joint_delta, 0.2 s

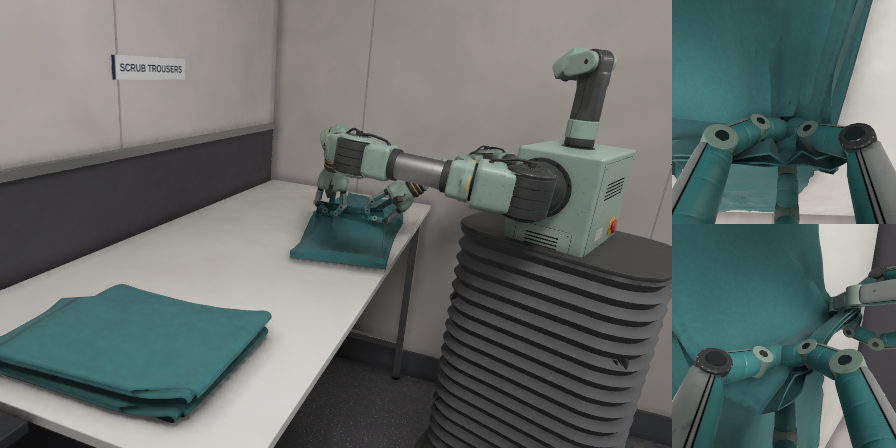R joints 81 25 -91 117 57 -76 128, 557 34 875, 63 43 -64, 76 -23 60, 0, tips 0 -7 142, 4 0 140, -10 8 144. L joints 94 22 -95 68 121 -86 -44, 651 100 874, 17 -20 -97, 43 90 -11, 2, tips 0 10 143, 6 -1 141, -11 -2 142. Torso joints 266. Base. Camera -292 1181 1299, 62 -73 -31, -74 -67 8

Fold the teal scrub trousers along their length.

R493507503493497515494527t500522484i474487477m532479470 L495486500478500497492523t500478484i472513476m532514473 B500500500
